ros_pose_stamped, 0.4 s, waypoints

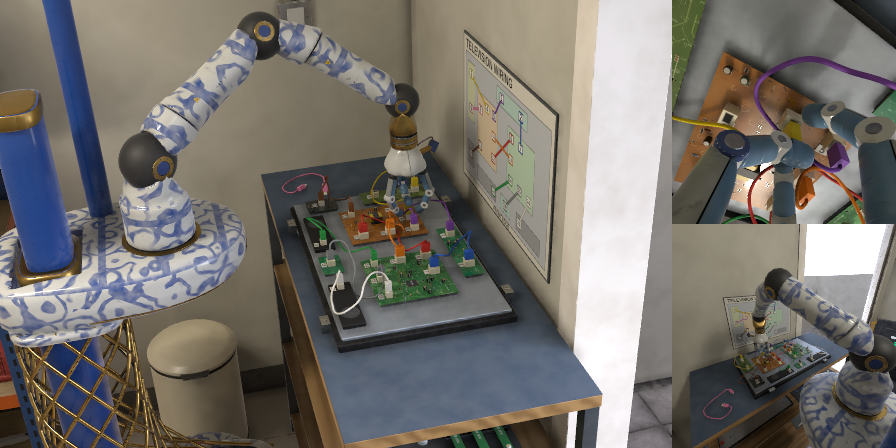R 600 80 63, 2 0 -100, -1 -100 0, 28, tips 0 16 124, 22 12 147, -22 12 147. Base. Camera 104 -1693 1053, 16 86 -49, 97 -22 -6
pose: {position: {x: 0.5999, y: 0.0796, z: 0.0626}, orientation: {x: 1.000, y: -0.006, z: 0.009, w: 0.001}}
gripper: {position: 0.0277}
thumb: {thumb_x: 0.0000, thumb_y: 0.0158, thumb_z: 0.1236}
index: {index_x: 0.0216, index_y: 0.0124, index_z: 0.1465}
middle: {middle_x: -0.0216, middle_y: 0.0124, middle_z: 0.1465}
base: {forward: 0.0000, left: 0.0000, turn_left: 0.000}

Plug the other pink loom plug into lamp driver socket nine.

pose: {position: {x: 0.6000, y: 0.0791, z: 0.0553}, orientation: {x: 1.000, y: -0.018, z: -0.005, w: -0.001}}
gripper: {position: 0.0264}
thumb: {thumb_x: 0.0000, thumb_y: 0.0148, thumb_z: 0.1207}
index: {index_x: 0.0212, index_y: 0.0116, index_z: 0.1467}
middle: {middle_x: -0.0216, middle_y: 0.0125, middle_z: 0.1465}
base: {forward: 0.0000, left: 0.0002, turn_left: -0.001}
